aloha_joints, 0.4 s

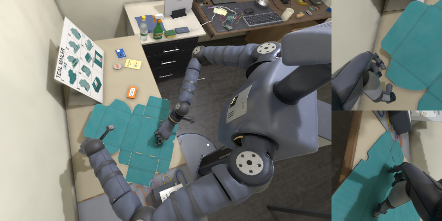R joints 53 21 -107 106 10 -38 8, 357 90 832, 49 11 -87, -18 98 2, 74, tips 14 -14 122, 16 106 124, 6 44 74, -10 40 66, -22 39 59. L joints 59 49 -75 79 61 -55 27, 597 303 896, -21 3 -98, -97 13 21, 26, tips 16 -17 106, 17 -72 108, 6 -44 74, -9 -40 66, -22 -39 59. Torso joints 796. Base. Camera 313 380 1747, 6 -44 -90, -92 -38 12
[1.025, 0.853, -1.309, 1.386, 1.060, -0.962, 0.468, 0.27, 0.016, -0.017, 0.106, 0.017, -0.072, 0.108, 0.006, -0.044, 0.074, -0.009, -0.040, 0.066, -0.022, -0.039, 0.059, 0.921, 0.364, -1.867, 1.854, 0.178, -0.656, 0.142, 0.77, 0.014, -0.014, 0.122, 0.016, 0.106, 0.124, 0.006, 0.044, 0.074, -0.010, 0.040, 0.066, -0.022, 0.039, 0.059, 0.796, 0.000, 0.000, 0.000]

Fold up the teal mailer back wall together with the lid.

[0.958, 0.711, -1.307, 1.104, 1.079, -0.824, 0.333, 0.28, 0.016, -0.017, 0.106, 0.016, -0.076, 0.108, 0.006, -0.044, 0.075, -0.009, -0.040, 0.066, -0.021, -0.038, 0.060, 0.903, 0.355, -1.879, 1.810, 0.182, -0.638, 0.145, 0.62, 0.033, 0.010, 0.126, 0.022, 0.091, 0.128, 0.006, 0.044, 0.074, -0.010, 0.040, 0.067, -0.022, 0.039, 0.059, 0.795, 0.000, 0.000, 0.000]
